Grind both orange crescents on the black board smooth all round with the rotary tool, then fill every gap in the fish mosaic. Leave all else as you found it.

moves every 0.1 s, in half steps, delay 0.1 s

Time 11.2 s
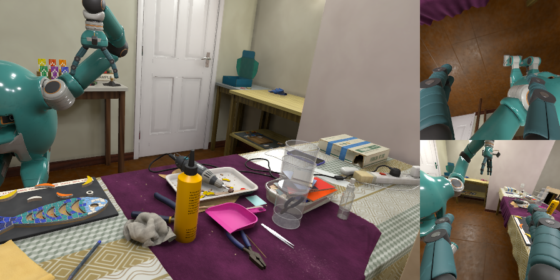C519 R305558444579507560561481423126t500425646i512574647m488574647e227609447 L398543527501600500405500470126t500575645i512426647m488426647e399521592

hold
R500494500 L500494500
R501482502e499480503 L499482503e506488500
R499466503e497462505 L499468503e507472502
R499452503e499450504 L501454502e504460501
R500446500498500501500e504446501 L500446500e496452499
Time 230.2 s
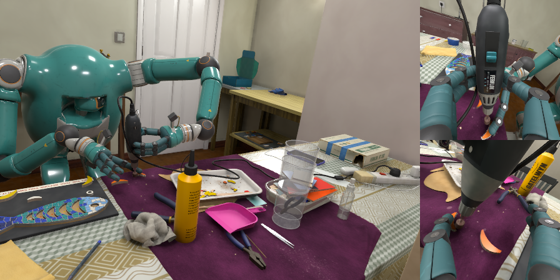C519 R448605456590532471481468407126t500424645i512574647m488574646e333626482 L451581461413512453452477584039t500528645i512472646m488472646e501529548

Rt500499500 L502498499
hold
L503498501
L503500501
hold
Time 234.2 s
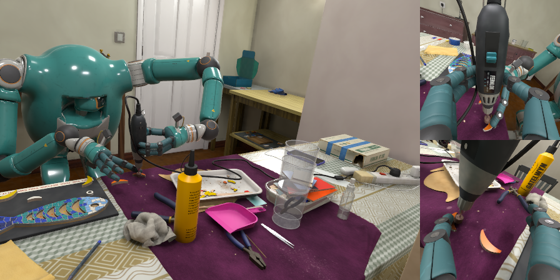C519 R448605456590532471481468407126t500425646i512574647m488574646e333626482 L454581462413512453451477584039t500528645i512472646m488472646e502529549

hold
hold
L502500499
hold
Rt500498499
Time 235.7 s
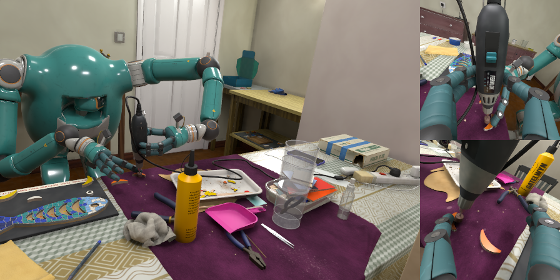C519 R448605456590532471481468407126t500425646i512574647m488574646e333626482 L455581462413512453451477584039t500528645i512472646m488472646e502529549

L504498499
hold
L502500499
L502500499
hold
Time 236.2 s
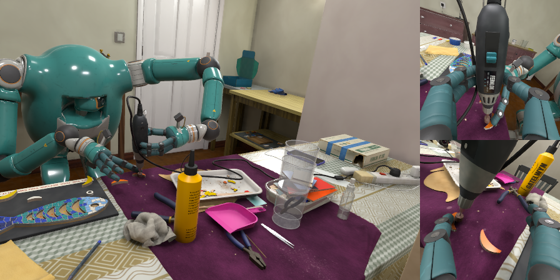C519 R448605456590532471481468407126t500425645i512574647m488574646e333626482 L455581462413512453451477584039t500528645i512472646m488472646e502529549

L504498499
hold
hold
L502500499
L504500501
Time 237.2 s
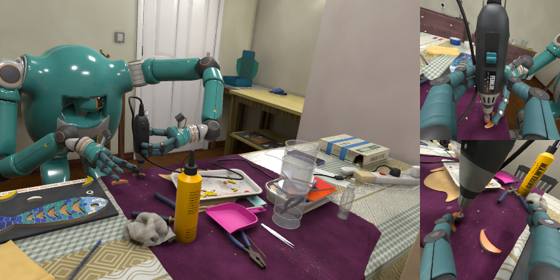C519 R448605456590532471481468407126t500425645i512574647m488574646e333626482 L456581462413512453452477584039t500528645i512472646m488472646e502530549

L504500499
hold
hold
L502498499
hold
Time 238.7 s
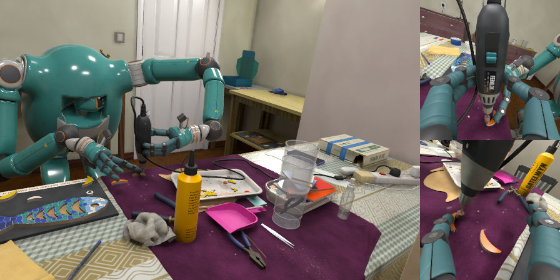C519 R448605456590532470481468407126t500425645i512574647m488574646e333626482 L457581462413512453451477584039t500528645i512472646m488472646e502530549

hold
L504498499
Rt500499500
hold
L502500499
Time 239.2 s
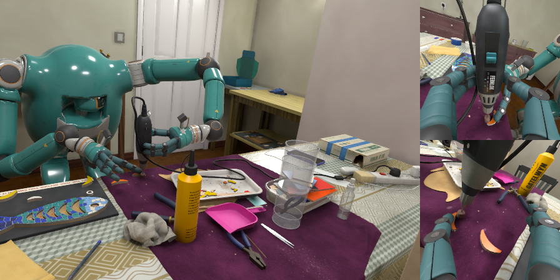C519 R448605456590532471481468407126t500425646i512574647m488574646e333626482 L458581461413512453451477584039t500528645i512472646m488472646e502530549

hold
Rt500499500 L504498499
hold
hold
Rt500499499 L502500499
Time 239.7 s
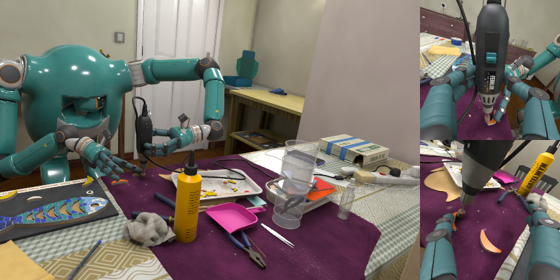C519 R448605456590532471481468407126t500426646i512574647m488574646e333626482 L458581461413512453451477584039t500528645i512472646m488472646e502530549

Rt500498499
Rt500497498 L503500497
hold
hold
L502498499
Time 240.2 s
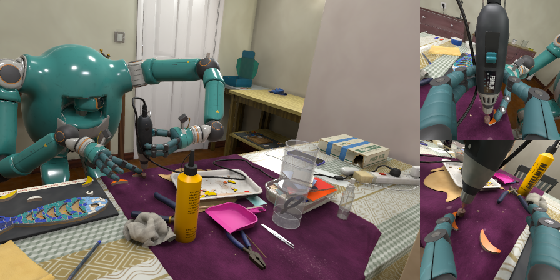C519 R448605456590532471481468407126t500426646i512574647m488574646e333626482 L459581461413512453452477584039t500528645i512472646m488472646e502530549

Rt500496499 L504498499
hold
Rt500497499
L502500499
Rt500497498
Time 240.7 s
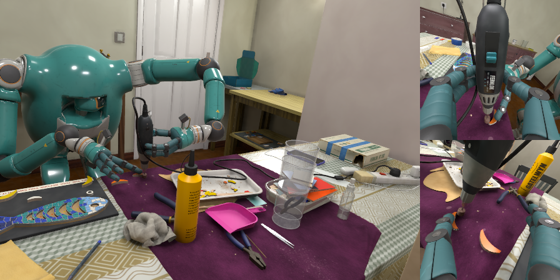C519 R448605456590532470481468407126t500426646i512574647m488574646e333626482 L459581461413512453452477584039t500528645i512472646m488472646e502530549

L504500499
Rt500496498
hold
L501498497
Rt500497499
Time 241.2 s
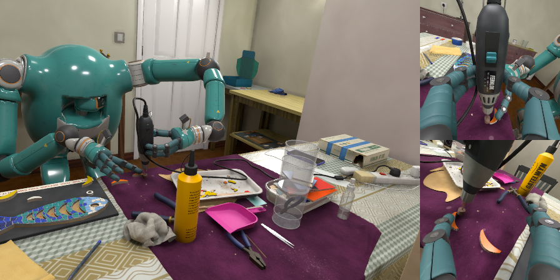C519 R448605456590532470481468407126t500426645i512574647m488574646e333626482 L459581461413512453451477584039t500528645i512472646m488472646e502530548

hold
hold
Rt500498499
hold
L497498492
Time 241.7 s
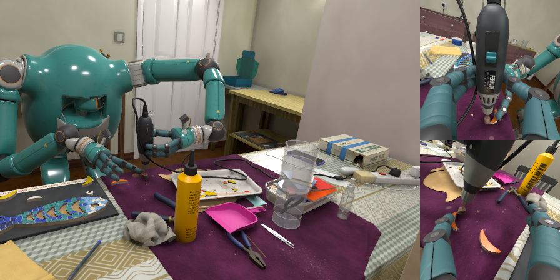C519 R448605456590532470481468407126t500426646i512574647m488574646e333626482 L459581461413512453451477584039t500528645i512472646m488472646e502530548

L494500487
Rt500497500 L492500484
Rt500498500 L492500484
hold
hold
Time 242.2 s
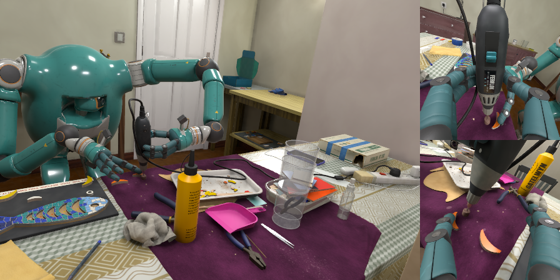C519 R448605456590532470481468407126t500427647i512574647m488574646e333626482 L458581458413512453452477584039t500528645i512472646m488472646e501531546

Rt500497499 L502498499
hold
Rt500496498
hold
Rt500496498
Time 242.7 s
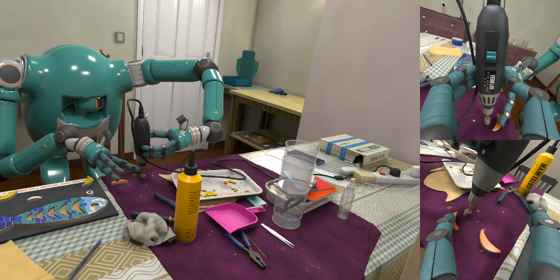C519 R448605456590532471481468407126t500427647i512574647m488574646e333626482 L458581457413512453451477584039t500528645i512472646m488472646e501531546

hold
Rt500496498
hold
Rt500495498
hold
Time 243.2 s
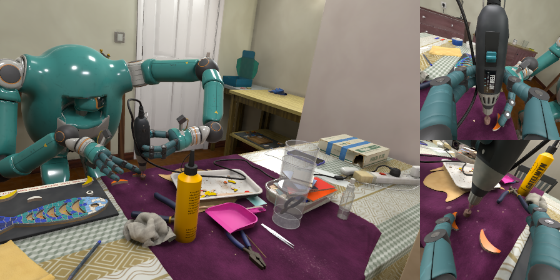C519 R448605456590532470481468407126t500426646i512574647m488574646e333626482 L458581457413512453451477584039t500528645i512472646m488472646e501531546

Rt500496498
hold
hold
Rt500496499
hold
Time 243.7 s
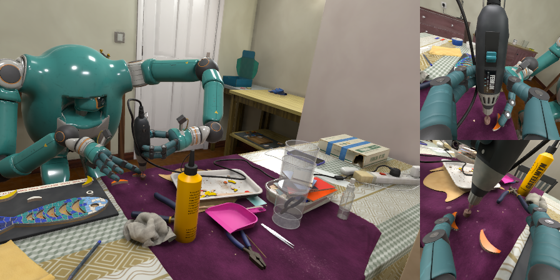C519 R448605456590532470481467407126t500426645i512574647m488574646e333626482 L458581457413512453451477584039t500528645i512472646m488472646e501531546

Rt500497499
hold
hold
hold
hold
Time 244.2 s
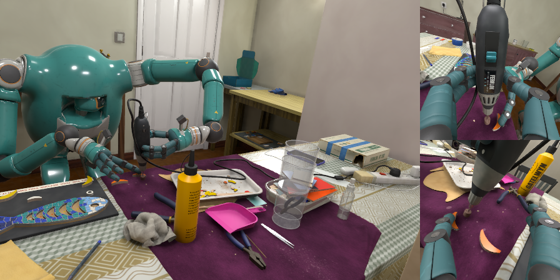C519 R448605456590532470481468407126t500427646i512574647m488574646e333626482 L458581457413512453451477584039t500528645i512472646m488472646e501531546

hold
hold
hold
hold
Rt500497499
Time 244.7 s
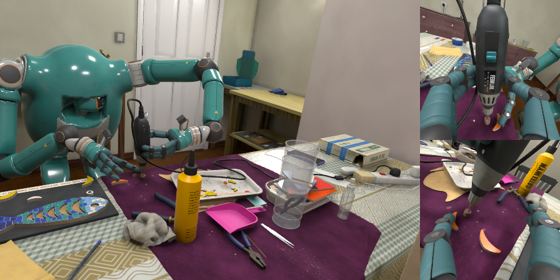C519 R448605456590532470481468407126t500427646i512574647m488574646e333626482 L458581457413512453451477584039t500528645i512472646m488472646e501531546

hold
R501514497 L502496499
R501508496 L502490499
R501500496 L501486504497500499500
R503490497 L503486509496500499500
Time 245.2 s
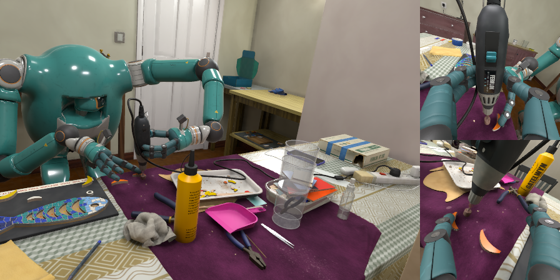C519 R448605456590532470481467407126t500426646i512574647m488574646e334625482 L458581457413512453451477584039t500528645i512472646m488472646e501531546

R504476499495496504500 L504488520491500499500
R507468502497490503500 L508492529487500498500e509496527
R516474505497470505500t500501500e502460423 L510494537485500499500e510498530
R528486508499450509500 L510494537483500499500e511502532
R532494508499440511500 L509494535485500499500
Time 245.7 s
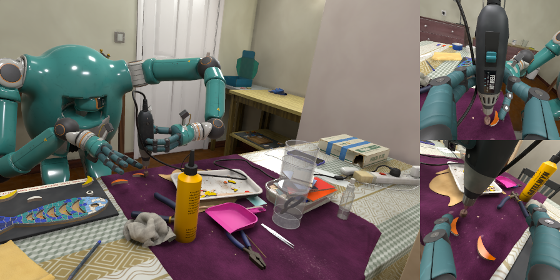C519 R450600456591535479492465407126t500424645i512574647m488574646e336621472 L459578463413509452451485586039t500528645i512472646m488472646e503529552

R533498510499436511500 L509496535485500499500
R532498508501436508500e525424422 L505494534485500499500
R534498508501436504500e548436448 L501496534485500499500
R537500509503436501500e569450473 L495498529485500499500
R537500511504434499500e589456489 L489500529485500501500
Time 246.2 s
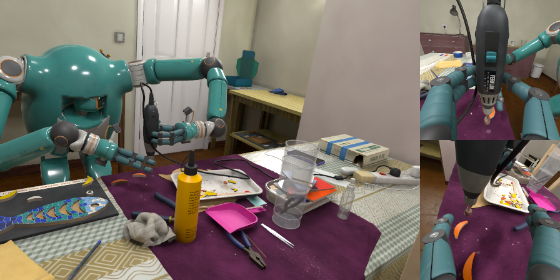C519 R459599460585542531547466418126t500425645i512574647m488574646e341601449 L461577472413503451451499587039t500528645i512472646m488472646e505530561

R535502511505438496500 L484502527485502501500
R534504512504444494500 L480502523487502498500
R529504511504452494500 L479502520489500497500
R522506509504460494500 L480502517489500499500
R519510506503466497500 L482504516489500499500
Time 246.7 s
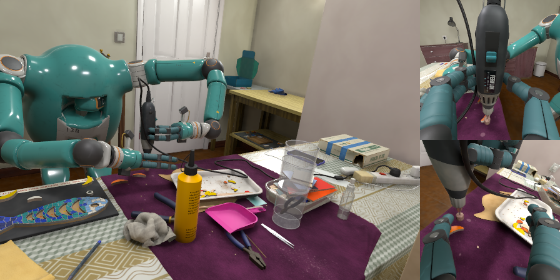C519 R468599463558536573581466453126t500425645i512574647m488574646e367589449 L457577479413497451451510587039t500528645i512472646m488472646e506532566

R514512504503476497500 L480504517489500499500
R508512504502488499500 L477502520487500500500
R502512499 L475502521487500500500
R500506500498500501500 L480502517489500499500
L487500511493500498500
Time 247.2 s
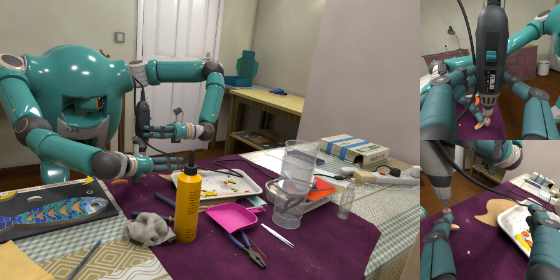C519 R470601465544532584588465468126t500425645i512574647m488574646e381578454 L452578484413492451451520585039t500528645i512472646m488472646e507534570

hold
hold
hold
hold
hold
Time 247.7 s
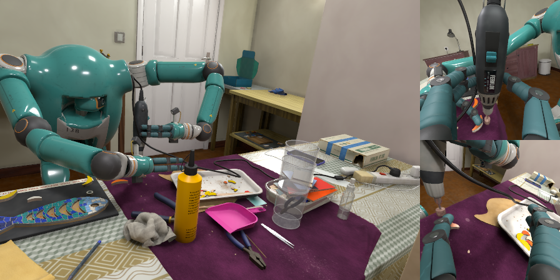C519 R470602465544533584588465468126t500425645i512574647m488574646e381579454 L450579485413491451451523584039t500528645i512472646m488472646e507535571

hold
hold
hold
hold
hold
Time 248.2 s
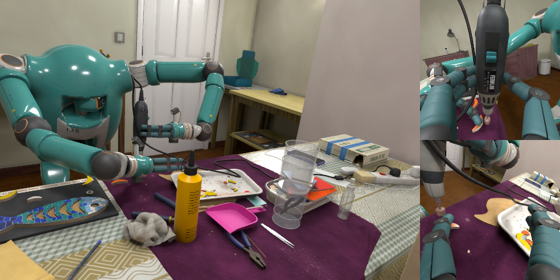C519 R470602465544533584588465468126t500425645i512574647m488574646e381579454 L450579485413491451451523584039t500528645i512472646m488472646e507535571

hold
hold
hold
hold
hold
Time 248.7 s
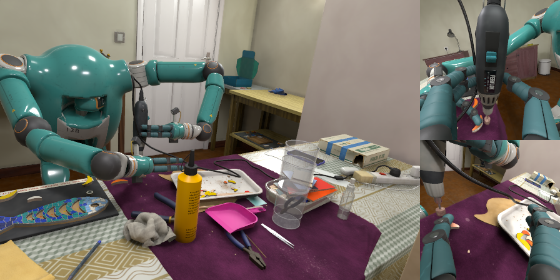C519 R470602465544533584588465468126t500425645i512574647m488574646e381579454 L450579485413491452451523584039t500528645i512472646m488472646e507535571

hold
hold
hold
hold
hold
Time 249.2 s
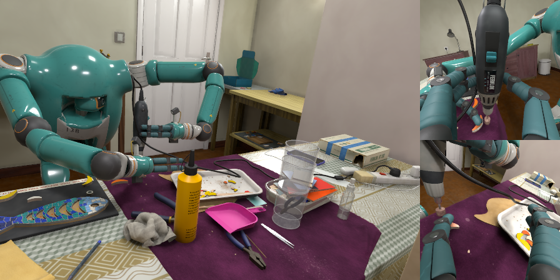C519 R470602465544533584588465468126t500425645i512574647m488574646e381579454 L450579485413491452451523584039t500528645i512472646m488472646e507535571

hold
hold
hold
hold
hold
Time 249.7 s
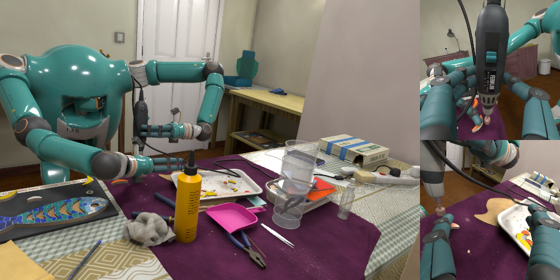C519 R470602465544533584588465468126t500425645i512574647m488574646e381579454 L450579485413491452451523584039t500528645i512472646m488472646e507535571

hold
hold
hold
hold
hold
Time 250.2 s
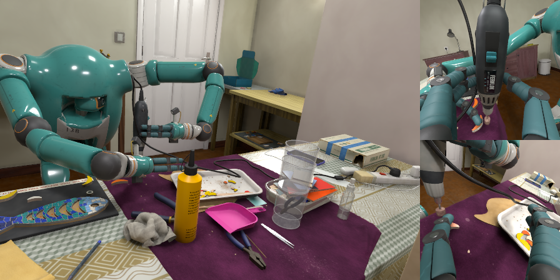C519 R470602465544533584588465468126t500425645i512574647m488574646e381579454 L450579485413491451451523584039t500528645i512472646m488472646e507535571

hold
hold
hold
hold
hold
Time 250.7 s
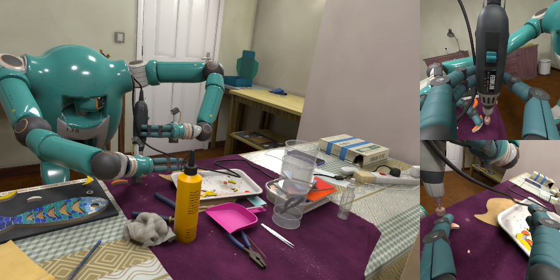C519 R470602465544533584588465468126t500425645i512574647m488574646e381579454 L450579485413491451451523584039t500528645i512472646m488472646e507535571

hold
R500504500
R499508498
R499512498
R502512499
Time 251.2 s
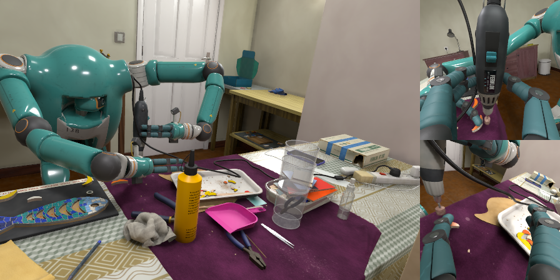C519 R470603465544533584588465468126t500425645i512574647m488574646e381579454 L450579485413491451451523584039t500528645i512472646m488472646e507535571

R502514499
R501518497
R501522496 L500500500
R499524496t500497500
R499526498t500496499
